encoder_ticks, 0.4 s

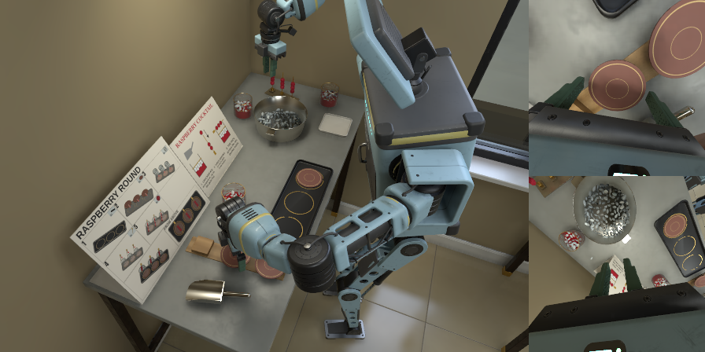R joints -10 139 23 106 -47 72 164, 420 -332 1186, 0 1 -100, -70 71 1, 24. L joints 98 41 -106 91 86 -71 76, 493 242 896, -1 0 -100, -42 91 0, 110. Torso joints 496. Base. Camera 377 900 1970, 3 -68 -74, -100 -6 1
1937,3632,2311,3252,1511,2867,3917,24,3158,2518,845,3087,3025,1239,2914,110,496,0,0,2048

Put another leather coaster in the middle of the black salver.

1937,3632,2311,3252,1511,2867,3917,24,3154,2518,844,3087,3018,1245,2917,110,496,0,0,2048
